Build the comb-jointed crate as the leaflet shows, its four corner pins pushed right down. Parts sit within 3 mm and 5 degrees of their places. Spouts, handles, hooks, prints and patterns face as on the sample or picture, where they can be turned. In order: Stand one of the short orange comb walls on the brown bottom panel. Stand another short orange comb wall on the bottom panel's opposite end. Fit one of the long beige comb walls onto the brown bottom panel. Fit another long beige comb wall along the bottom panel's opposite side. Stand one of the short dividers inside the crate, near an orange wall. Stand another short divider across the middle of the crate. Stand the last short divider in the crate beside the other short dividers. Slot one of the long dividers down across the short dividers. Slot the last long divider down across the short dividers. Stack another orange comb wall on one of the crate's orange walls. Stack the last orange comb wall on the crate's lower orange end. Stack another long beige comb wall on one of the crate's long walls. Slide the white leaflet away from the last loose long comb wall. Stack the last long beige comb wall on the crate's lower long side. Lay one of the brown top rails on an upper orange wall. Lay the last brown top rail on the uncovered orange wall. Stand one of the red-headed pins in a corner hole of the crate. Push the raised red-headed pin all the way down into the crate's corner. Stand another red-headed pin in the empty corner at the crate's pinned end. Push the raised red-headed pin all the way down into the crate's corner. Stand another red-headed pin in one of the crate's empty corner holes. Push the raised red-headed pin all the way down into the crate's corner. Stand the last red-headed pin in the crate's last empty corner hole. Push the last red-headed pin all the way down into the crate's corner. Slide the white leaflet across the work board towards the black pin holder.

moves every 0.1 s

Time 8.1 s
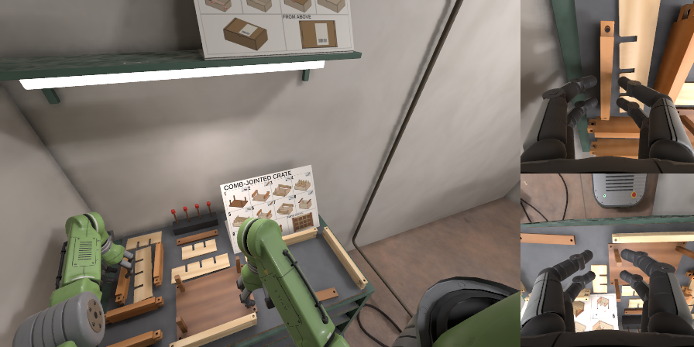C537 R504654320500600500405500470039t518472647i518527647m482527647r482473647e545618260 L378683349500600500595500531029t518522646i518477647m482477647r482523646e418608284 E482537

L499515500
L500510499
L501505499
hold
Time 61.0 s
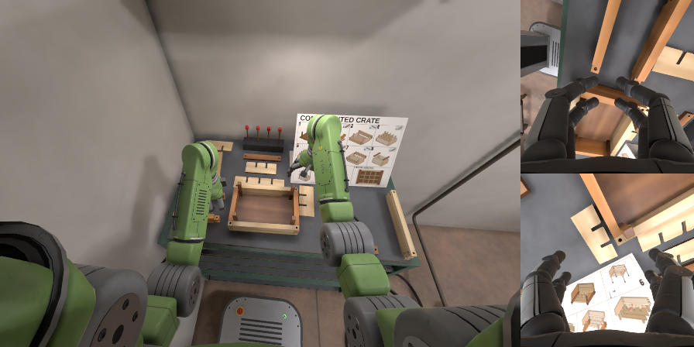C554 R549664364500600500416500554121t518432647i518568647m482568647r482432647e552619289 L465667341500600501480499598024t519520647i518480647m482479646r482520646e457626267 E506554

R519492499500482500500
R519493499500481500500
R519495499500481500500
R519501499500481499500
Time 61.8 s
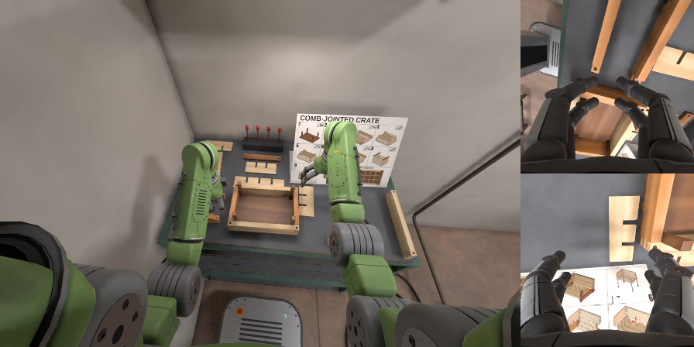C554 R562671364499600499401500512121t518432647i518568647m482568647r482432647e557619288 L465667341500600501480499598024t519520647i518480647m482479646r482520646e457626267 E506554

R500519499
R500508499
R500502499
hold
hold
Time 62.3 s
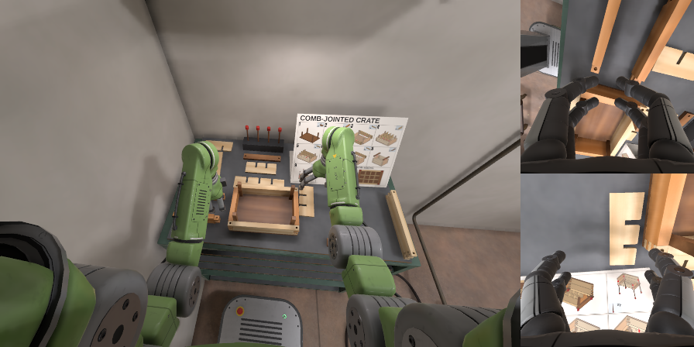C554 R563675364500600500401500512121t518432647i518568647m482568647r482432647e557621287 L465667341500600501480499598024t519520647i518480647m482479646r482520646e457626267 E506554

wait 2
R499499499
hold
R499499499
hold
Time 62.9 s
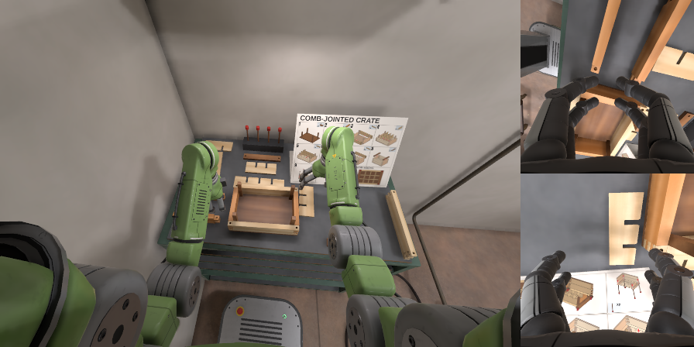C554 R562675364500600500401500512121t518432647i518568647m482568647r482432647e557621287 L465667341500600501480499598024t519520647i518480647m482479646r482520646e457626267 E506554

hold
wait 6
R499505499
R498511500
R498519500
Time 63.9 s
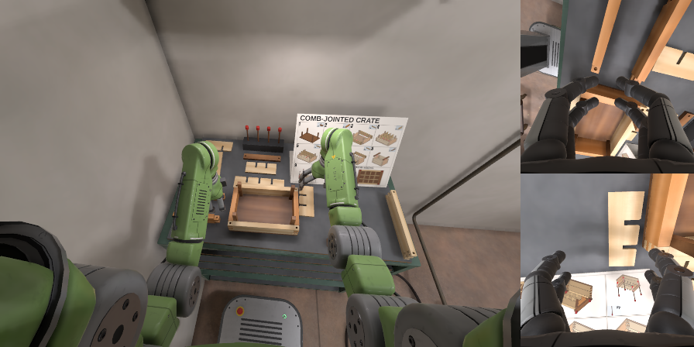C554 R562677364500600500401500512121t518432647i518568647m482568647r482432647e557622288 L465667341500600501480499598024t519520647i518480647m482479646r482520646e457626267 E506554

R499525499
R500526499
R500523499
R500518499
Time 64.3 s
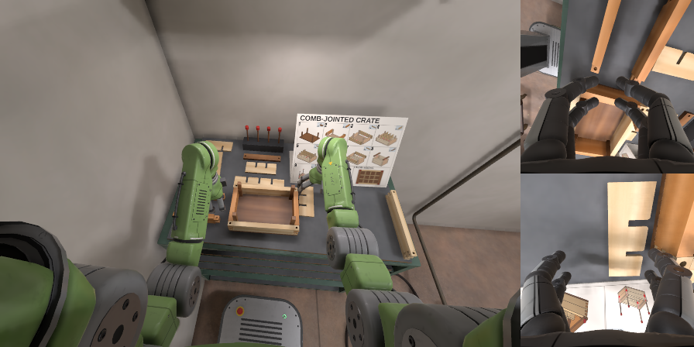C554 R562688364500600499401500512119t518432647i518567647m482568647r482432647e557625287 L465667341500600501480499598024t519520647i518480647m482479646r482520646e457626267 E506554

R500512499
R501505499i500502499
R503502498
R504501498
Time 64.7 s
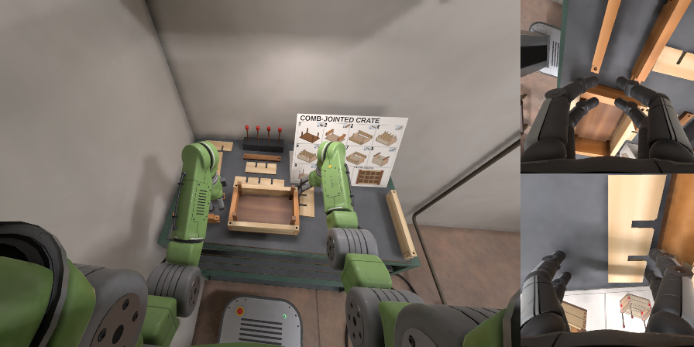C554 R562691364500600499401500512121t518432647i518569646m482568647r482432647e557626287 L465667341500600501480499598024t519520647i518480647m482479646r482520646e457626267 E506554

R503501498i500499500
R502501499
hold
hold
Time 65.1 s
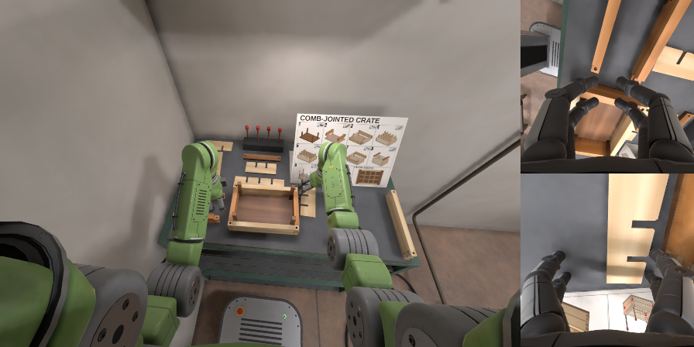C554 R563692364500600500401500512121t518432647i518568646m482568647r482432647e557626287 L465667341500600501480499598024t519520647i518480647m482479646r482520646e457626267 E506554

hold
Ri500498500m500499500r500501500
Rt500505499i500495500m500495500r500505500
Ri500495500
Ri500495500m500496500r500504500
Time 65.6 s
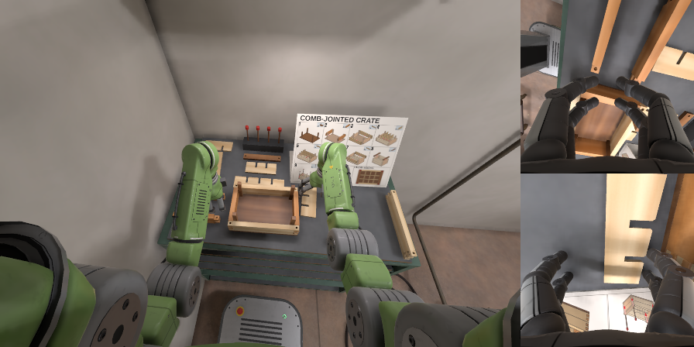C554 R563692364500600500401500512114t518435647i518565647m482565647r482436647e557626287 L465667341500600501480499598024t519520647i518480647m482479646r482520646e457626267 E506554

Rt500503500i500495500m500496500r500504500
Ri500495500m500496500r500504500
Rt500503500i500495500m500496500r500504500
Rt500503500i500494500m500495500r500504500
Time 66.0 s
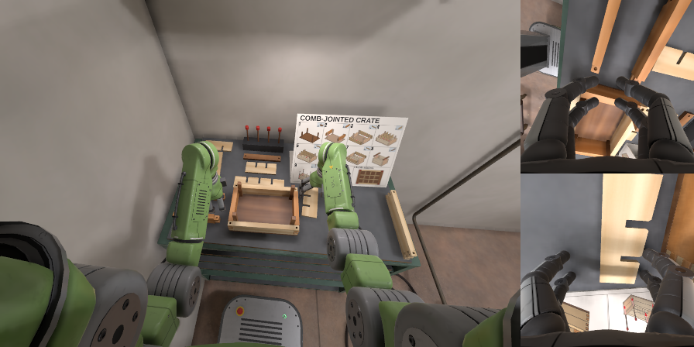C554 R563692364500600500401500512103t518439646i518558646m482560647r482441647e557626287 L465667341500600501480499598024t519520647i518480647m482479646r482520646e457626267 E506554

Rt500504500i500494500m500495500r500504500
Rt500503500i500494500m500495500r500505500
Rt500504500i500494500m500495500r500505500
Rt500504500i500494500m500495500r500505500
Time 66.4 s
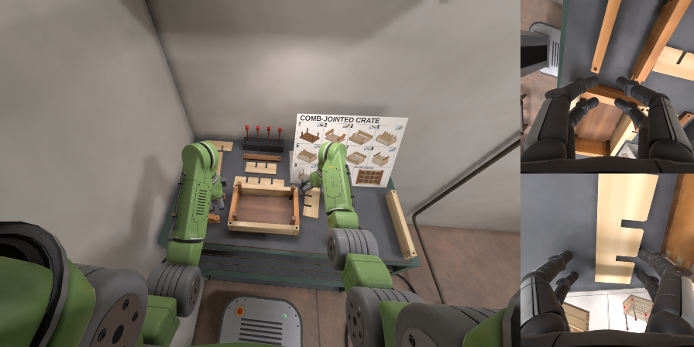C554 R563692364500600500401500512092t518443646i518551646m482554647r482445647e557626287 L465667341500600501480499598024t519520647i518480647m482479646r482520646e457626267 E506554

Rt500504500i500494500m500495500r500505500
Rt500504500i500494500m500495500r500505500
Rt500504500i500494500m500495500r500505500
Rt500504500i500495500m500495500r500505500
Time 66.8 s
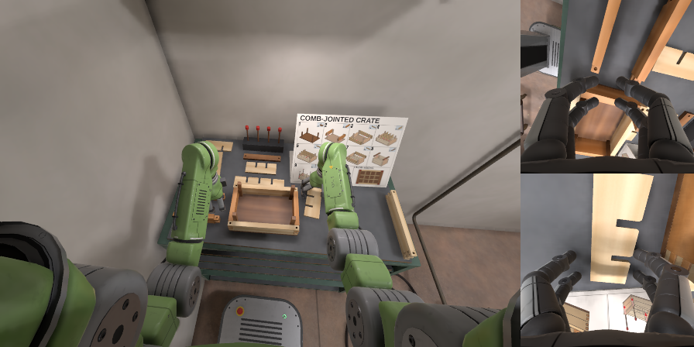C554 R563692364500600500401500512081t518448646i518545646m482549647r482449646e557626287 L465667341500600501480499598024t519520647i518480647m482479646r482520646e457626267 E506554

Rt500504500i500495500m500495500r500505500
Rt500504500i500495500m500495500r500505500
Rt500504500i500495500m500495500r500505500
Rt500504500i500495500m500495500r500505500
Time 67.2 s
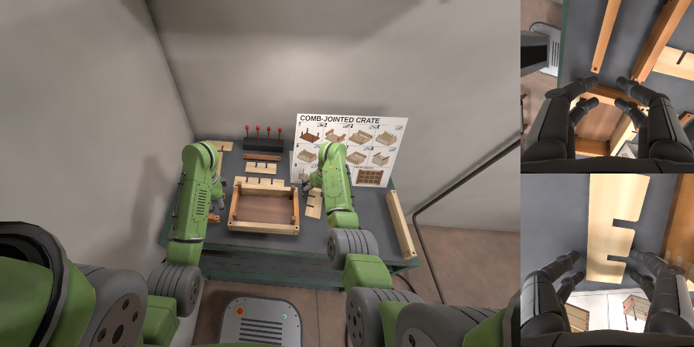C554 R563692364500600500401500512069t518454646i518539646m482544647r482455646e557626287 L465667341500600501480499598024t519520647i518480647m482479646r482520646e457626267 E506554

Rt500504500i500495500m500495500r500505500
Rt500505500i500495500m500495500r500505500
Rt500505500i500501500m500495500r500505500
Rt500505500i500501500m500495500r500500501
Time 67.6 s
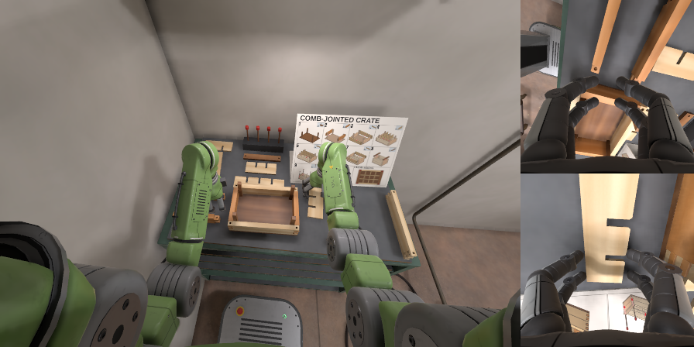C554 R563692364500600500401500512061t518459646i518535646m482539647r482458646e557626287 L465667341500600501480499598024t519520647i518480647m482479646r482520646e457626267 E506554

Rt500505500m500495500r500499500
Rt500505500m500495500
Rt500501500m500495500
Rt500501500i500498500m500498500r500502500
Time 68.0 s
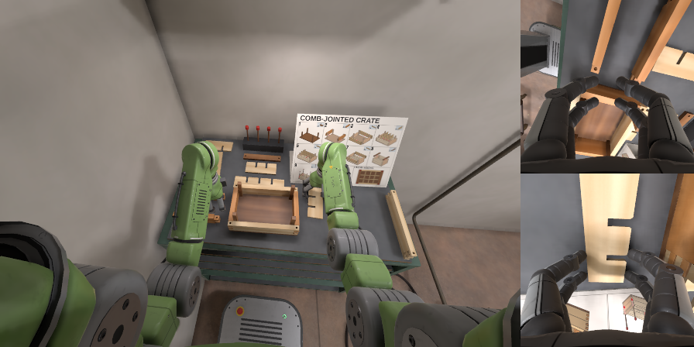C554 R563692364500600500401500512058t518463647i518537646m482535647r482458646e557626287 L465667341500600501480499598024t519520647i518480647m482479646r482520646e457626267 E506554

Rt500511498i500483497m500484497r500518498
Rt500522495i500469492m500471491r500532493
Rt500527492i500463487m500464486r500537489
Rm500465487
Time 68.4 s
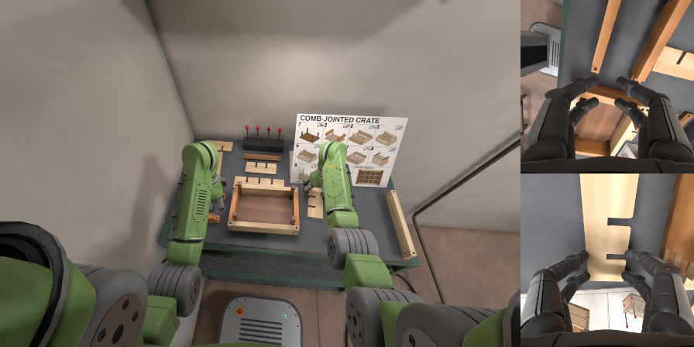C554 R563691365500600500401500512042t518470645i518528645m482528645r482467646e557626287 L465667342500600501480499598024t519520647i518480647m482479646r482520646e457626267 E506554

R500504497500500500500t500519494i500472490m500471489r500530491
Rt500520493i500471489m500470488r500531490
hold
hold
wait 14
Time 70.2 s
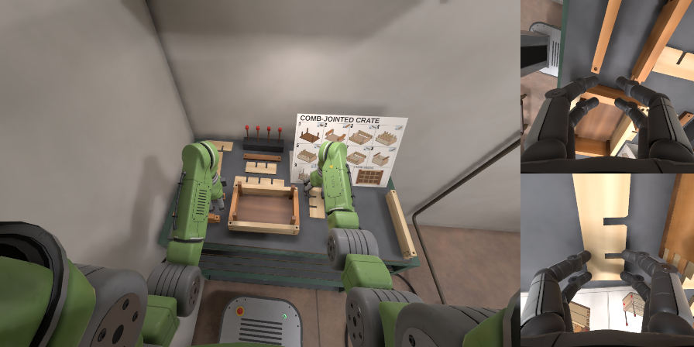C554 R563691365500600501401500512042t518470645i518528645m482528645r482467646e557626287 L465667342500600501480499598024t519520647i518480647m482479646r482520646e457626268 E506554

R499498498 L503498500501502501500t500499500i500501500
R498489498 L507496501503504503500t500496499i500506498m500505499r500495499
R496475500501497501500 L512493502505507505500t500499500i500501500m500501500r500499500
R492463501503494502500 L516491502508509506500
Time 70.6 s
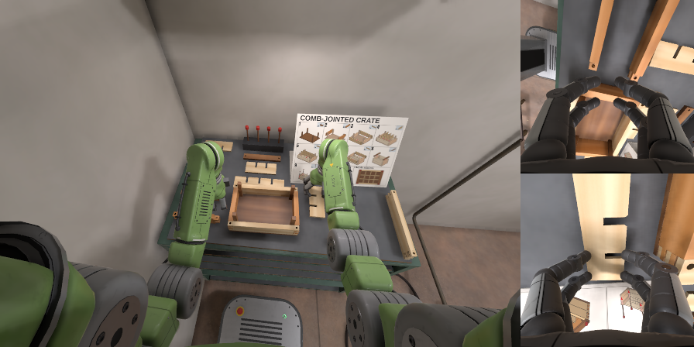C555 R562686364500600501401499511042t518470645i518528645m482528645r482467646e557625286 L468665342497600505486495599018t519518646i518483646m482482646r482517646e458626266 E506554

R485455502504490504500 L519489503511511506500m500499501r500502501
R480451504505487505500e497484502 L521488503512513506500r500501501e502505495
R477456505506484506500e497484503 L522488504513513506500e503506492
R476464506505483506500 L522488505513513506500
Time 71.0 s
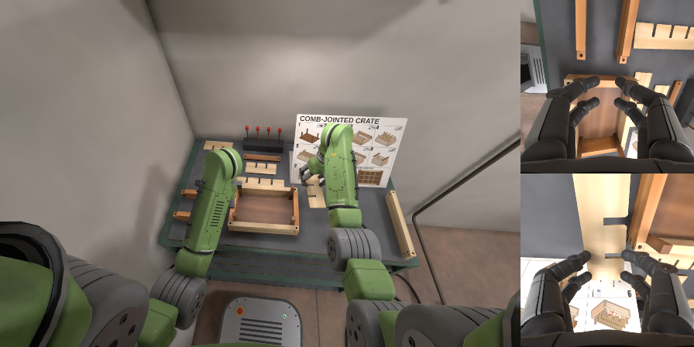C554 R555668367492599508401493492042t518470645i518528645m482528645r482467646e556621286 L476661345490597523504478597021t519519647i518481646m482481647r482519647e459629263 E506554

R475472506505483507500 L522489505513514505500
R476476507505483508500 L522488506514514505500
R476480506504483508500 L522489505514513504500
R476480506504483508500 L522488504514513503500
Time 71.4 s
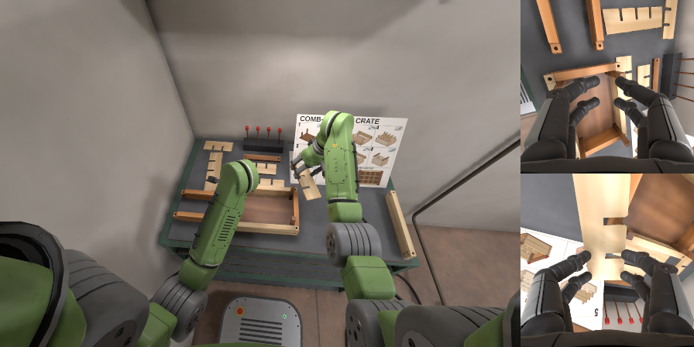C554 R545659369481598511406485470042t518470645i518528645m482528645r482467646e555617288 L484657348489591541523462590021t519519647i518481646m482481647r482519647e459632259 E506554

R476480506504483508500 L521488504514514502500
R476480506504483508500 L520489504514514502500
R475481506503483509500 L520489505515514501500
R475481506502483509500 L521489505515513500500
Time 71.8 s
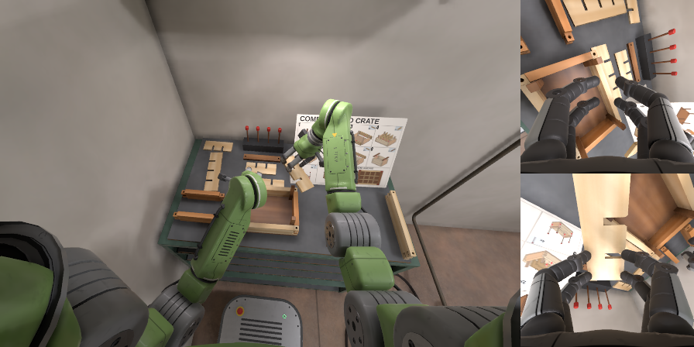C554 R533649373466593509420476444042t518470645i518528645m482528645r482467646e554613293 L495651351497578562543445571021t519519647i518481646m482481647r482519647e457635254 E506554

R476481507501483509500 L521489505515513499500
R476480507501484509500 L521488505515514499500
R476481506501484509500 L520488505514514498500
R477481506501484509500 L520489505514514497500
